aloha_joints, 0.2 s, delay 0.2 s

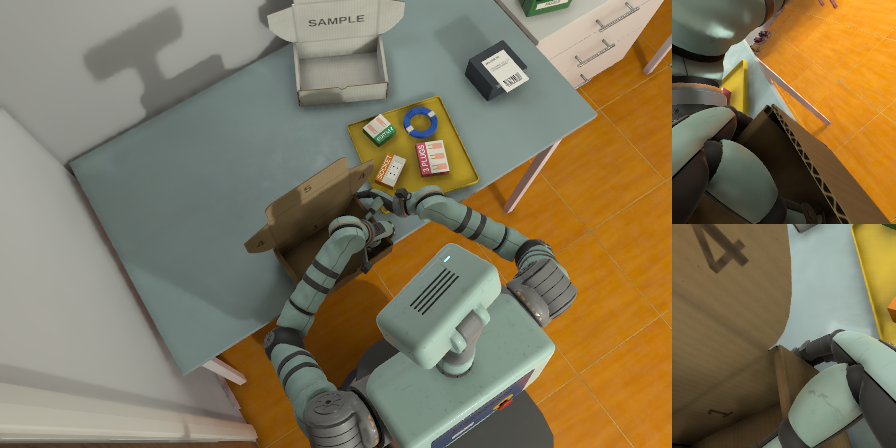R joints 20 31 -19 113 63 -53 105, 503 -81 838, 12 97 -20, 86 -20 -48, 81, tips 13 -7 102, 18 89 104, 3 90 106. L joints 53 12 -46 98 81 -92 10, 406 -103 804, -1 1 -100, -4 100 1, 36, tips 13 -6 104, 17 -55 105, 3 -55 105. Torso joints 194. Base. Camera 46 227 2256, 30 -17 -94, -55 -84 -2
[0.923, 0.212, -0.800, 1.706, 1.407, -1.611, 0.170, 0.45, 0.013, -0.006, 0.104, 0.017, -0.055, 0.105, 0.003, -0.055, 0.105, 0.347, 0.541, -0.338, 1.971, 1.094, -0.927, 1.826, 1.00, 0.013, -0.007, 0.102, 0.018, 0.089, 0.104, 0.003, 0.090, 0.106, 0.194, 0.000, 0.000, 0.000]

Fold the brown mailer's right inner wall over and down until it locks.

[0.927, 0.203, -0.803, 1.695, 1.399, -1.604, 0.168, 0.40, 0.013, -0.008, 0.104, 0.018, -0.053, 0.106, 0.003, -0.052, 0.105, 0.369, 0.607, -0.359, 1.948, 1.220, -0.838, 1.622, 1.00, 0.010, -0.006, 0.102, 0.018, 0.089, 0.104, 0.003, 0.090, 0.106, 0.194, 0.000, 0.000, 0.000]
